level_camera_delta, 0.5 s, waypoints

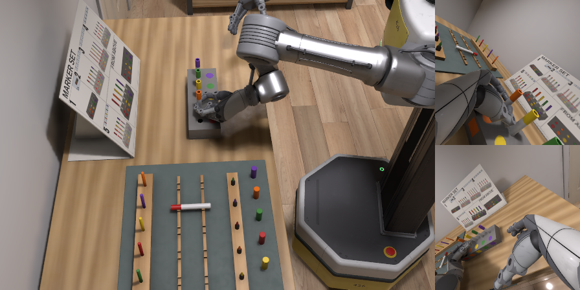R 101 1005 1289, -10 42 -90, -88 38 28, 104, tips 9 -10 133, 25 112 135, 6 113 135, -11 113 131. L -60 1071 1011, -89 27 37, 38 -1 92, 2, tips 17 -37 122, 19 -63 124, 7 -48 70, -12 -46 62. Base. Camera 1145, 0 78 62, 100 0 0

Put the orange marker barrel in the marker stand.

R500500500500500500500i500500500m500500500r500500500 L500506499501500500503t500502500i500499500m500500500r500500500 B500500500
